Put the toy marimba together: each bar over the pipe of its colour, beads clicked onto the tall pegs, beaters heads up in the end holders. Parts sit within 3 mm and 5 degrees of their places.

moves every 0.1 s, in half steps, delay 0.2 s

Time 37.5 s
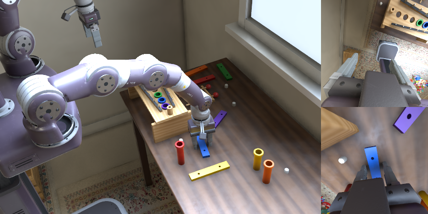C540 R514754484500600499599500517048e478645461 L414671564500600500548500412094e387562528

R504504501500500500472
hold
R504496501500502500500
R504478501500504500500
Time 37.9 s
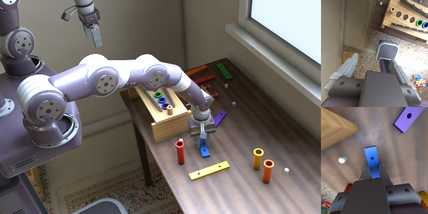C540 R514754484500600499599500517027e478645461 L414671564500600500548500412094e387562528

R504458501500512500500
R502442501499522502500
R499432504499530502500
R496426507499534502500
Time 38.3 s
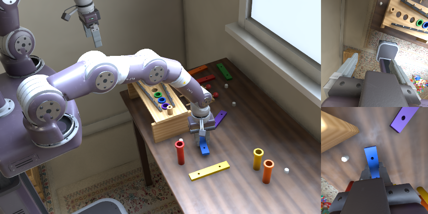C540 R514748484501600499599500511027e478636461 L414671564500600500548500412094e387562528

R493422511499536502500
R490420514501536502500
R483424518499536502500
R479426523499536502500
